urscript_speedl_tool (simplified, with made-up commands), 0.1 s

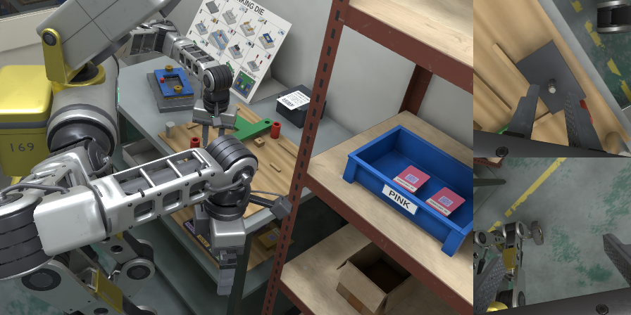R 35 669 532, 0 100 0, 16 0 -99, 110. L 17 886 1101, 0 100 0, -98 0 17, 29. Base. Camera 985, 6 65 76, 100 -10 0

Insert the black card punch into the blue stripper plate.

right: speedl(in_tool([0.000, 0.000, 0.000, 0.00, 0.00, 0.00]), a=5)
right: rq_move(0)
left: speedl(in_tool([-0.006, -0.010, 0.061, 0.00, 0.00, 0.00]), a=5)
left: rq_move(187)
set_base([0.000, 0.000, 0.00])
